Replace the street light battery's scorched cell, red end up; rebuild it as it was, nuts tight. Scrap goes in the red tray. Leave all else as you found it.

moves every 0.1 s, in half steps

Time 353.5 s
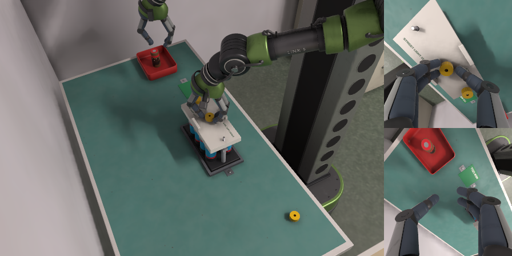C550 R462664484500600500599500488034t500474645i512525647m488525647e559586508 L500680414501600500403501526027t500523645i512478646m488478646e595589398

hold
Lt500499500i500501500m500502500
L502498498500504502500t500497500i500504500m500504500
L502498498500508502500m500504500
L502498498502516502500t500497500i500504500m500504500
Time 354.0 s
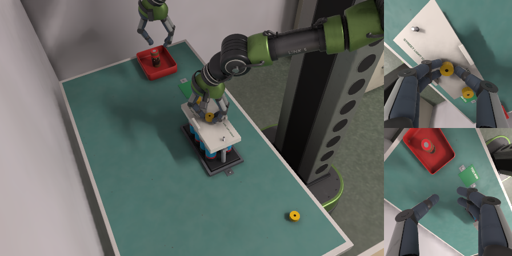C550 R462664484500600500599500488034t500474645i512525647m488525647e559586508 L501680414500600500404500528022t500520645i512481646m488481646e595589398

L502500500500536500500t500497500i500504500m500504500
L502500500500558500500t500497500i500504500m500504500
L502500502500584500500t500501500i500499500m500501500
L500500502502604500500t500497499i500502499m500502499
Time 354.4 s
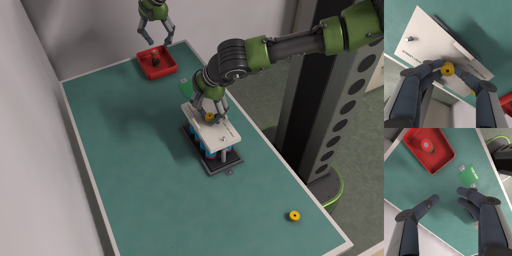C550 R462664484500600500599500488034t500474645i512525647m488525647e559586508 L501680414501600499417501556020t500520645i512482646m488484647e594589399

L500500504502624500500t500492497i500505498m500504498
L498498504502640502500t500489496i500507497m500506497
L500498502502652502500i500507498m500506498
L500496502504660502500i500508498
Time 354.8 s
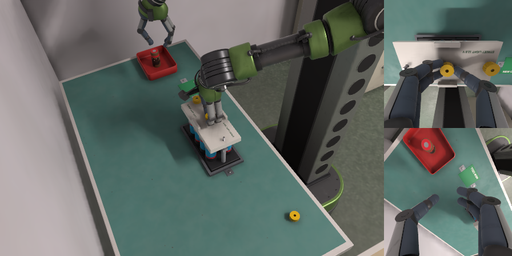C550 R462664484500600500599500488034t500474645i512525647m488525647e559586508 L501680414500600499465501594017t500518644i512483646m488485646e586590400

L502496502502662500500
L502496500502664498500m500507498
L500496500502662498500
L500496500500662498500
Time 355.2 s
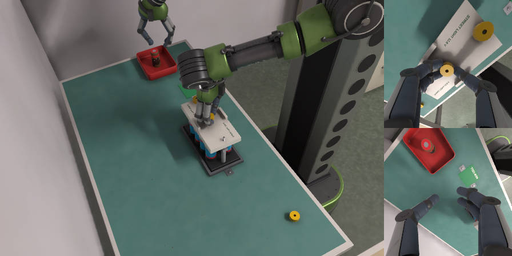C550 R462664484500600500599500488034t500474645i512525647m488525647e559586508 L501680414499600499549501587017t500518644i512483646m488484646e572590400

L500496500500662498500
L500496500500662498500
L500496500500664498500
L500496500498664498500
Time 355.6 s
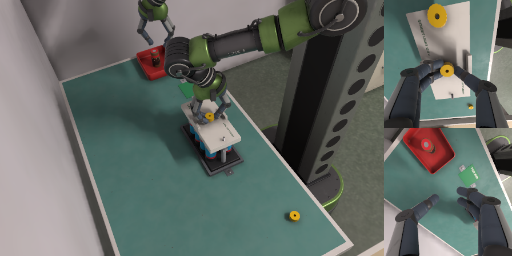C550 R462664484500600500599500488034t500474645i512525647m488525647e559586508 L501680414499600501600501509017t500518644i512483646m488484646e563588402

L500498500498664500500
L500498500498664500500
L500498500498664500500
L500496500498664500500
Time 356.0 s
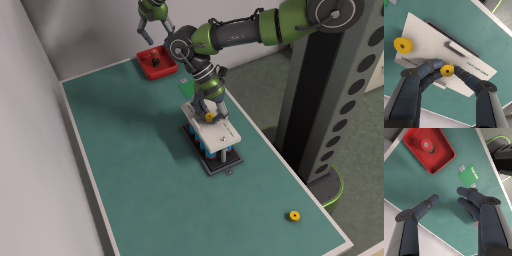C550 R462664484500600500599500488034t500474645i512525647m488525647e559586508 L501680414500600502572501431017t500518644i512484646m488485646e564588405

L500498500496664502500
L498498500496664502500
L498498500498664502500
L498496502498666502500
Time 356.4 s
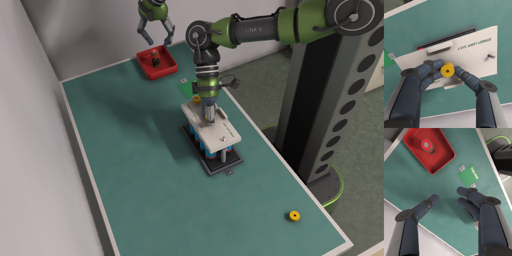C550 R462664484500600500599500488034t500474645i512525647m488525647e559586508 L501680414501600501495501400017t500519644i512484646m488485646e574590403

L500496502498664504500
L500498502500662504500
L500498502500654504500
L500496502500644504500
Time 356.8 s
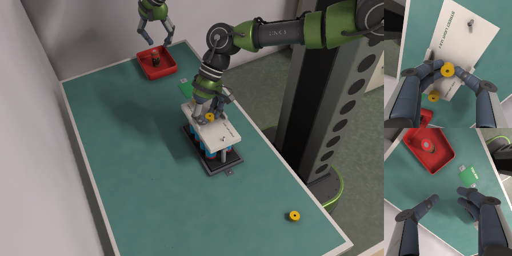C550 R462664484500600500599500488034t500474645i512525647m488525647e559586508 L501680414503600501422503438017t500519644i512484646m488485646e586590398

L500496502500632506500
L500498502500616506500
L500498502502600506500m500504498
L498496500502572506500
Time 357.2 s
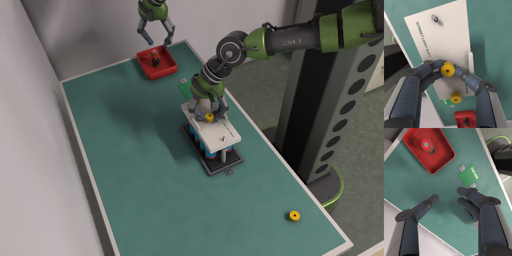C550 R462664484500600500599500488034t500474645i512525647m488525647e559586508 L501680414503600500401502488017t500519644i512484646m488486646e593589397

L498496500
hold
hold
hold
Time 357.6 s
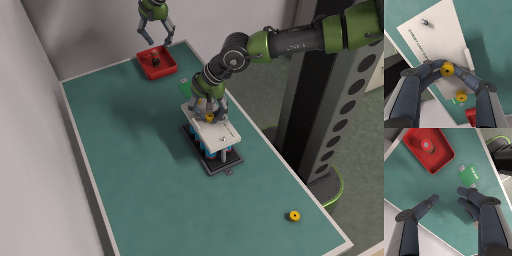C550 R462664484500600500599500488034t500474645i512525647m488525647e559586508 L501680414501600500400501506017t500518644i512483646m488485646e595589397

hold
L500498500500476500500t500493498i500506498m500505499
L502498500500452500500t500497499i500502499m500502499
L502498500498422500500t500501500i500499500m500499500
L500498500498402502500t500502500i500498500m500498500
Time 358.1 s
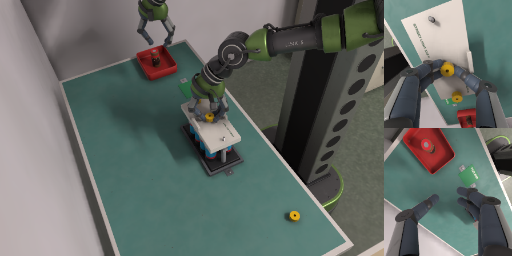C550 R462664484500600500599500488034t500474645i512525647m488525647e559586508 L501680414501600501400501493018t500519645i512483646m488484646e594589397

L500498498498382502500t500502500i500497500m500497500
L500498498498362502500
L500496498498348502500
L498496498498340502500
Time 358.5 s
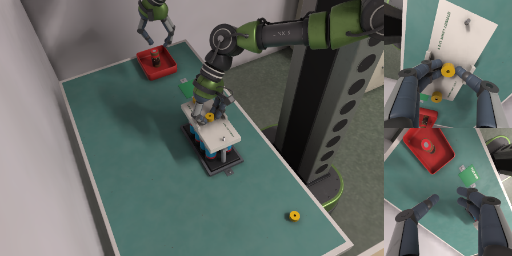C550 R462664484500600500599500488034t500474645i512525647m488525647e559586508 L501680414501600501430502428024t500522645i512480646m488481646e587590398

L500496500498336502500
L500498500498336500500i500498500m500498500
L502498500498336500500t500501500m500497500
L504498500498336498500
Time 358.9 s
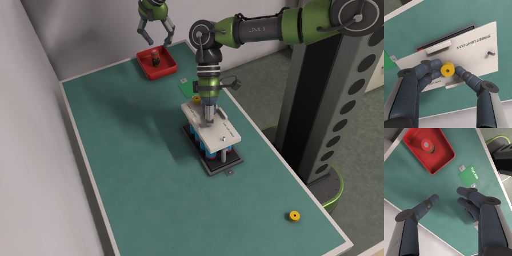C550 R462664484500600500599500488034t500474645i512525647m488525647e559586508 L501680414499600501510501400025t500522645i512479646m488480646e574590403

L504498502498336498500
L504498502500336496500
L504498502500336496500t500501500
L504498500502336498500t500501501m500499501
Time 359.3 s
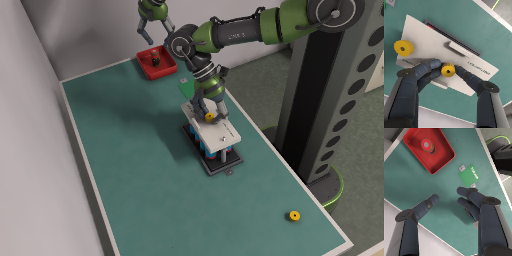C550 R462664484500600500599500488034t500474645i512525647m488525647e559586508 L501680414499600500583501444027t500523645i512478646m488478646e563588405

L504498500500336498500
L502498500500336498500
L502496502500336498500
L502498502502336498500
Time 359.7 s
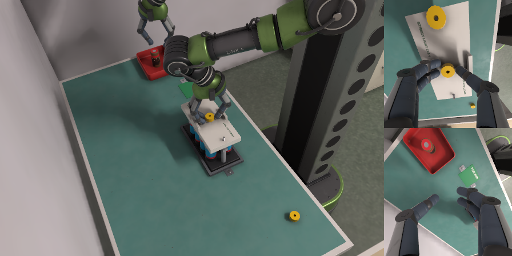C550 R462664484500600500599500488034t500474645i512525647m488525647e559586508 L501680414499600499596501528029t500524646i512478646m488477647e562588402

L504498502502336500500
L504498502502336500500
L504498502502336500500
L502498502502336500500
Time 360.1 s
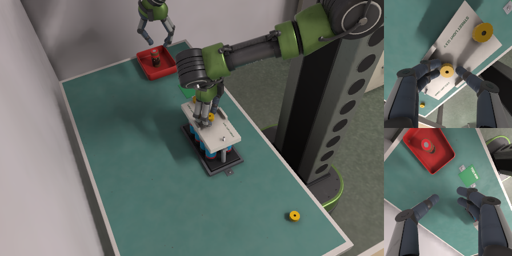C550 R462664484500600500599500488034t500474645i512525647m488525647e559586508 L501680414500600499541501591029t500524646i512478646m488477647e573590400

L502498500502336500500
L500498500502338500500
L500498500500344502500
L500498500500354502500
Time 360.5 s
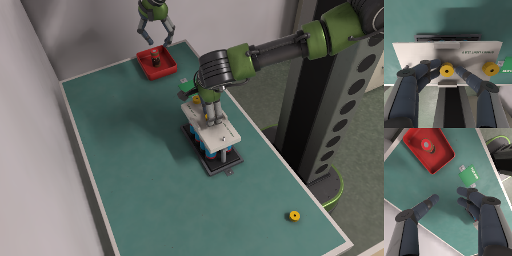C550 R462664484500600500599500488034t500474645i512525647m488525647e559586508 L501680414501600499466501594029t500524646i512478646m488477647e587590400

L500498500500366504500
L500498500500382504500
L500498502500398504500
L498498504500426504500
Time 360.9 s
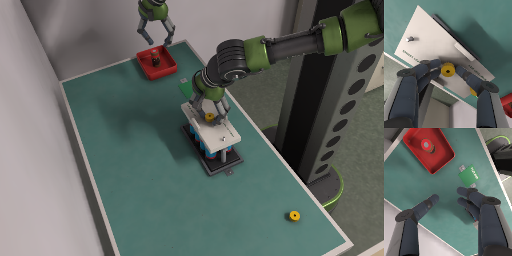C550 R462664484500600500599500488034t500474645i512525647m488525647e559586508 L501680414502600499413502549029t500524646i512478646m488477647e594589399

hold
hold
hold
hold
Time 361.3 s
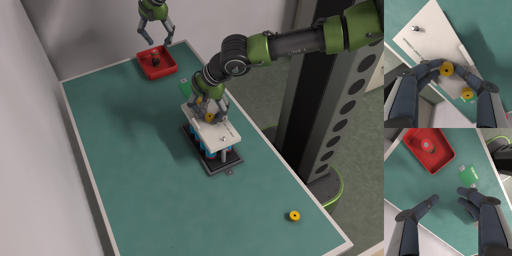C550 R462664484500600500599500488034t500474645i512525647m488525647e559586508 L500680414500600500403500526029t500524646i512478646m488477647e595589398

L502498500
Lt500497500i500502500m500503500
Lt500494500i500505500m500506500
L502500500500502500500
L502500500500508502500t500494500i500505500m500506500
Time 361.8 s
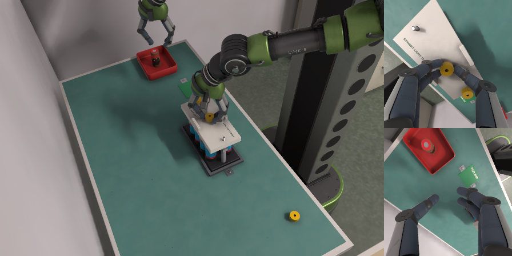C550 R462664484500600500599500488034t500474645i512525647m488525647e559586508 L501680414500600500403500526021t500519646i512481647m488482647e595589398

L500500500500514502500t500498499i500501499m500502499
L502500500500532500500t500496498i500503499m500503499
L502500500500552500500t500493497i500506498m500505498
L502500500500578498500
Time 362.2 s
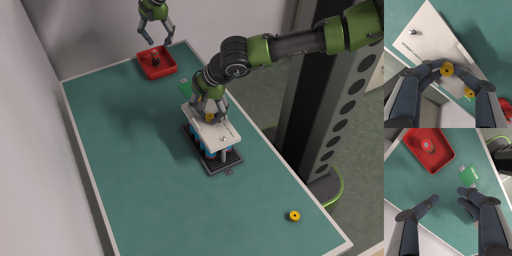C550 R462664484500600500599500488034t500474645i512525647m488525647e559586508 L501680414500600500408500539018t500518645i512482646m488483647e595589398

L502498502502600500500t500492497i500506498m500506498
L502498502502620500500t500490497i500506498
L502498502502638502500t500489496i500506498m500506498
L502498502502652502500i500507498m500507498
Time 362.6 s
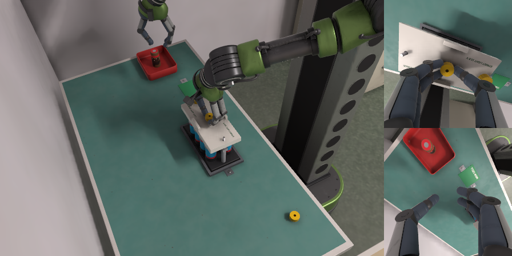C550 R462664484500600500599500488034t500474645i512525647m488525647e559586508 L501680414501600499443501582017t500518645i512483646m488484646e590590400

L502498502504660500500
L502498502504662500500
L502498500502662498500
L502498500502662498500
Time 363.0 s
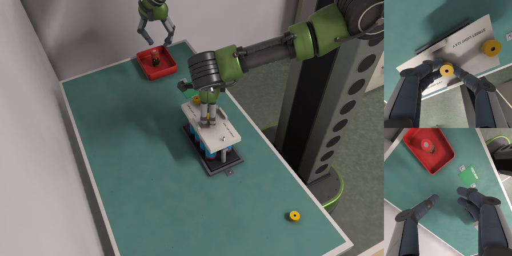C550 R462664484500600500599500488034t500474645i512525647m488525647e559586508 L501680414499600499514501599017t500517645i512483646m488484647e577590400

L502498500500664498500
L502498500500664498500
L500496498498664498500
L500496498498662496500
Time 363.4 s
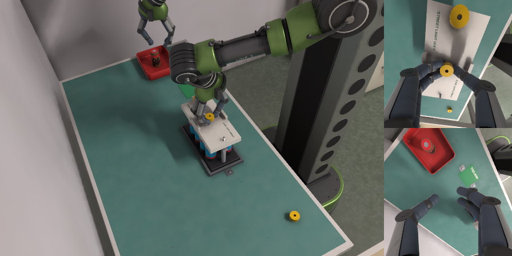C550 R462664484500600500599500488034t500474645i512525647m488525647e559586508 L501680414498600500590502544017t500517645i512483646m488484647e565589401

L500498500498662498500
L500498500498662498500
L500498500498664498500
L498496500496664500500
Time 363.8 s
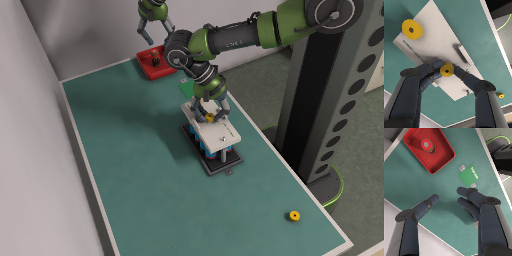C550 R462664484500600500599500488034t500474645i512525647m488525647e559586508 L501681414499600501596501471017t500517645i512483646m488484647e562588404

L498498500496664500500
L498498500496664500500
L498498500498664500500
L498498502498664502500
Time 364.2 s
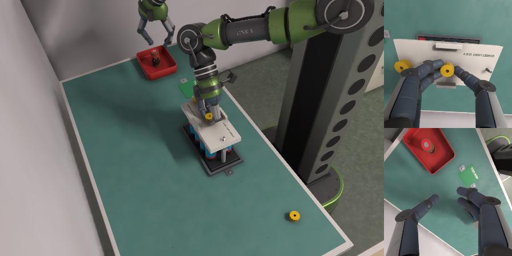C550 R462664484500600500599500488034t500474645i512525647m488525647e559586508 L501681413500600502530501405017t500518645i512483646m488485646e570589404

L500498502498664502500
L500498502498664504500
L500498502498662504500
L500498502498656504500
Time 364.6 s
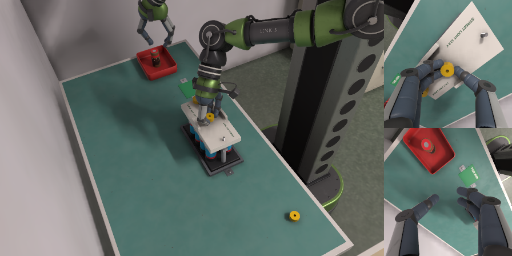C550 R462664484500600500599500488034t500474645i512525647m488525647e559586508 L501681414502600501447502415017t500518645i512483646m488485646e583590399

L500498502500646504500
L500498502500634504500
L500498502500618504500
L500498502500604506500
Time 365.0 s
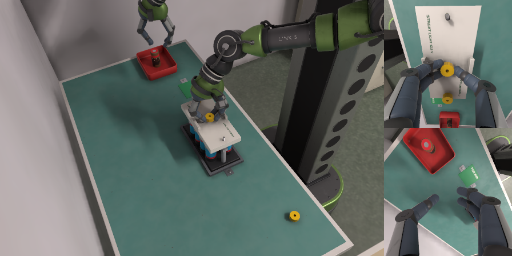C550 R462664484500600500599500488034t500474645i512525647m488525647e559586508 L501681414502600500406502466017t500518645i512483646m488485646e592589397

L500498502500576506500
hold
L500498500502522504500
hold
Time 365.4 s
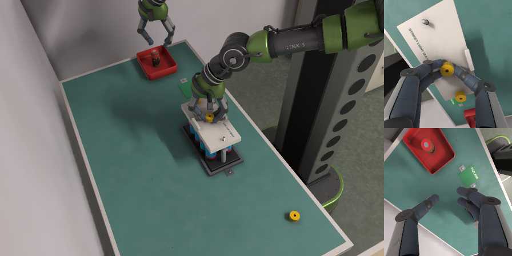C550 R462664484500600500599500488034t500474645i512525647m488525647e559586508 L501681414500600500400500504017t500517645i512483646m488484647e595589397

hold
hold
L500498500500500500500
hold
hold
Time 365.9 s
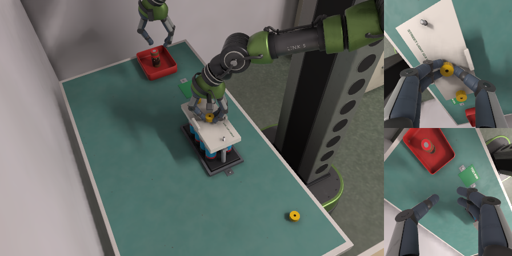C550 R462664484500600500599500488034t500474645i512525647m488525647e559586508 L501680414500600500400500506017t500517645i512483646m488484647e595589397

L502498500500476500500t500491497
L502498500500450500500t500496499i500503499m500503499
L502498500500422500500t500501500i500499500m500499500
L502498500498404500500t500502500i500498500m500498500
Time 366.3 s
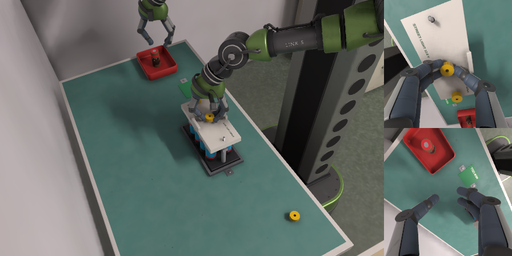C550 R462664484500600500599500488034t500474645i512525647m488525647e559586508 L501680414501600501400501493018t500518645i512483646m488484647e594589397

L500498498498386502500t500502500i500496500m500497500
L500498498498366502500t500503499i500496500m500496500
L500498498498350502500
L498498500498342502500
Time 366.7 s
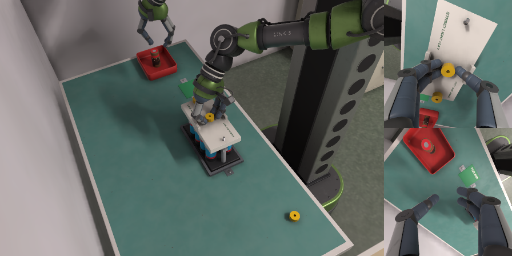C550 R462664484500600500599500488034t500474645i512525647m488525647e559586508 L501681414501600501429501429026t500522645i512479646m488480647e587590398

L500498500498338502500m500498500
L500498500498336500500t500500501
L502496500498336498500t500500501
L502496500500336498500
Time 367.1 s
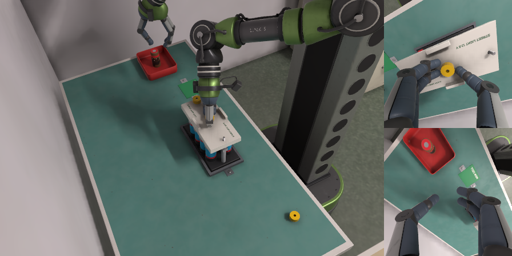C550 R462664484500600500599500488034t500474645i512525647m488525647e559586508 L501681414499600501508501400027t500523645i512478646m488478647e574590403

L504496502500336498500
L504498502500336498500
L504498502500336496500t500501500
L504498500500336496500
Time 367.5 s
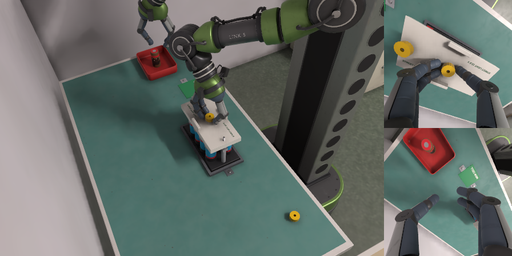C550 R462664484500600500599500488034t500474645i512525647m488525647e559586508 L501681414499600500582501442028t500523646i512478646m488478647e563588405

L504498500500336498500
L502498500500336498500
L502498502502336498500
L502498502502336498500
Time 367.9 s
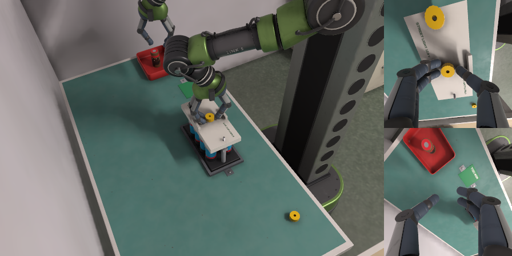C550 R462664484500600500599500488034t500474645i512525647m488525647e559586508 L501681414499600499597501525028t500524646i512478646m488478647e562588402

L504498502502336498500
L504498502502336500500
L502498502502336500500
L502498502502336500500
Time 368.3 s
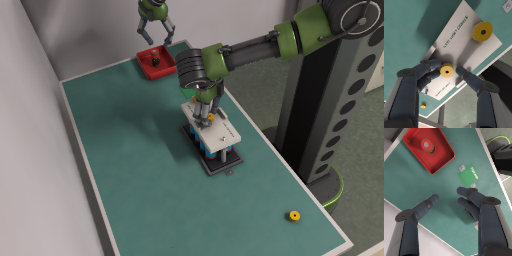C550 R462664484500600500599500488034t500474645i512525647m488525647e559586508 L501681414500600499543501591028t500524646i512478646m488478647e573590400

L502498500502336500500
L502498500502338500500
L500498500500342502500
L500498500500352502500
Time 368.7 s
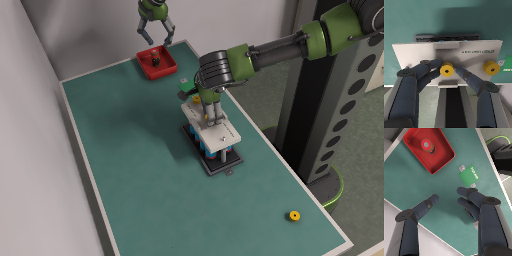C550 R462664484500600500599500488034t500474645i512525647m488525647e559586508 L501681414501600500458501591028t500524646i512478646m488478647e586590400

L500498500500364502500
L500498500500382504500
L500498502500396504500
L498498504500424504500
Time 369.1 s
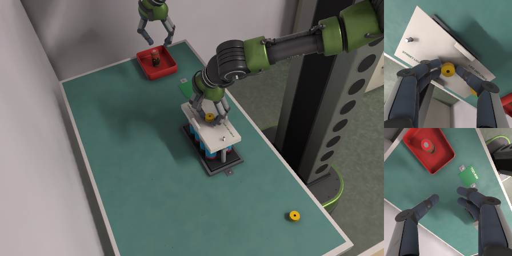C550 R462664484500600500599500488034t500474645i512525647m488525647e559586508 L501681414502600500410502544028t500524646i512478646m488478647e594589399

L496498504500454504500
hold
hold
hold
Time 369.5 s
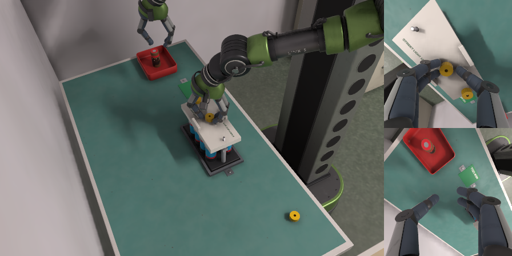C550 R462664484500600500599500488034t500474645i512525647m488525647e559586508 L500680414500600500403500526028t500524646i512478646m488478647e595589398

hold
Lt500498500i500501500m500502500
L504500500502504500500t500495500i500505500m500506500
L502498500502508500500t500495500
L502498500500516500500t500495500i500505500m500506500
